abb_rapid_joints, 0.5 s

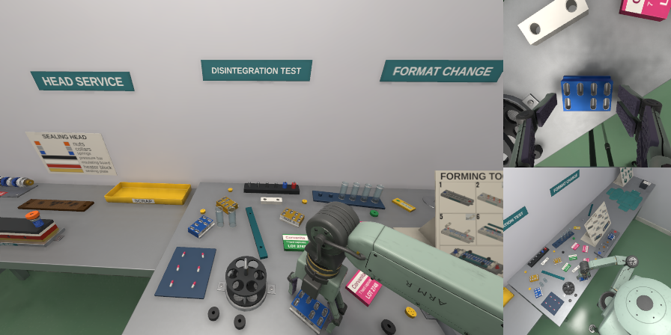R joints 89 103 -78 141 -72 87 86, 512 -82 38, 0 0 -100, -54 -84 0, 89. Torso joints 604. Base. Camera 246 15 540, 86 14 -49, 16 -99 0
MoveAbsJ [88.8,103.3,-78.4,140.6,-72.4,87.0,85.5], vmax, fine, tool0;
g_MoveTo 88.7;
Set_torso [604.4];
Set_base [0.0,0.0,0.0];

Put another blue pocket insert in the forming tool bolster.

MoveAbsJ [88.7,102.8,-80.5,141.2,-74.6,85.9,85.9], vmax, fine, tool0;
Set_base [0.2,0.0,0.0];
